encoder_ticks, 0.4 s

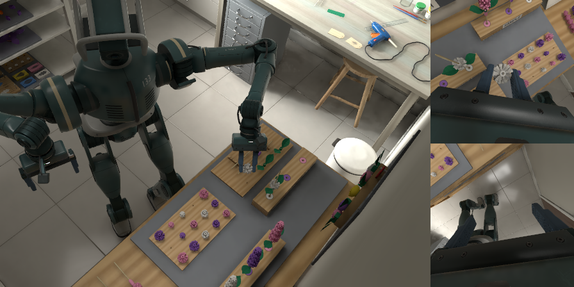R joints -2 122 30 117 -49 97 -141, 313 -314 385, 0 0 -100, 0 -100 0, 110. L joints 108 69 -101 117 -94 62 23, 490 251 251, 48 -25 -84, -47 -88 0, 33. Torso joints 377. Base. Camera 980 -279 1369, -46 35 -82, 51 85 8
2031,3434,2390,3378,1491,3151,440,110,3276,2832,904,3381,983,2756,2305,33,377,0,0,2048

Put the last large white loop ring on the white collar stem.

2030,3434,2390,3378,1491,3151,440,110,3292,2910,947,3291,1077,2816,2121,30,377,0,0,2048
